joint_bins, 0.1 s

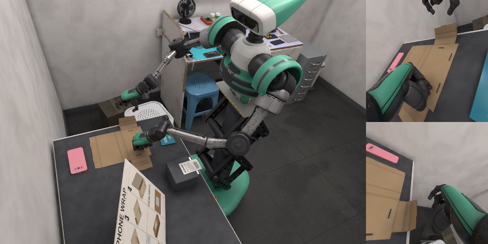R joints 44 46 -62 101 14 -71 79, 550 -215 86, 16 -1 -99, 92 -36 15, 39, tips 15 10 116, 15 84 117, 6 44 74, -10 40 66, -21 39 60. L joints 38 18 -50 77 38 -52 0, 534 9 14, 0 -2 -100, -77 64 -2, 0, tips 21 -43 80, 18 -44 123, 6 -44 75, -10 -40 66, -22 -39 60. Torso joints 349. Base. Camera 748 801 995, -34 -63 -69, -91 40 9

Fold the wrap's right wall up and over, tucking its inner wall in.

130 133 125 124 138 148 104 103 128 128 128 128 128 128 128 128 128 128 128 128 128 128 128 128 128 128 128 128 128 128 0 128 128 128 128 127 129 128 128 128 128 128 128 128 128 128 128 128 128 128
